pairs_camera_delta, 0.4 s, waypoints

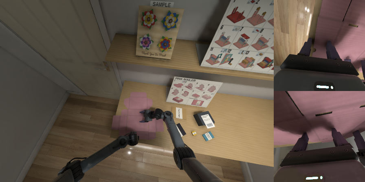R 43 259 905, -65 33 69, -3 89 -45, 80. L -28 420 830, 0 39 92, 3 -92 39, 50. Base. Head 0 63. Camera 945, 0 -45 -89

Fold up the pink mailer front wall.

R: position x=-2 y=+8 z=+7 rotation rx=-0.1 ry=+0.5 rz=-0.5 grip=+1 | L: position x=-1 y=-14 z=+7 rotation rx=+0.1 ry=+0.1 rz=-0.1 grip=-1 | base forward=+0 left=+0 turn_left=+0.0
